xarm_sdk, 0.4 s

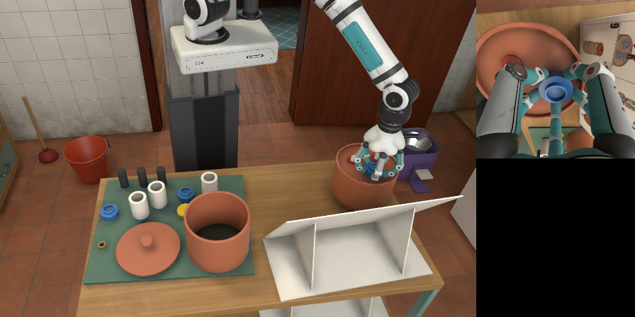R 599 361 156, 0 0 -100, 40 -92 0, 46, tips 0 -31 146, 30 -10 146, 18 25 146, -18 26 146, -29 -9 146. Base. Camera 1265 -246 922, -71 21 -67, 28 96 1
arm.set_servo_cartesian([599.5, 361.2, 156.5, 180.0, 0.1, 23.3])
arm.set_gripper_position(248)
arm.move_thumb(0.0, -30.6, 146.3)
arm.move_index(29.9, -9.5, 146.1)
arm.move_middle(18.1, 25.3, 146.1)
arm.move_ring(-18.3, 25.7, 146.0)
arm.move_little(-29.0, -9.4, 146.3)
base.move(0.0, 0.0, 0.0)

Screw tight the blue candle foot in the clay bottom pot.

arm.set_servo_cartesian([600.1, 361.0, 157.1, 179.9, 0.2, -24.9])
arm.set_gripper_position(170)
arm.move_thumb(0.0, -21.8, 142.9)
arm.move_index(17.0, -5.7, 140.8)
arm.move_middle(11.7, 16.3, 141.8)
arm.move_ring(-12.1, 15.6, 141.4)
arm.move_little(-16.6, -5.2, 141.0)
base.move(0.1, 0.0, 0.0)
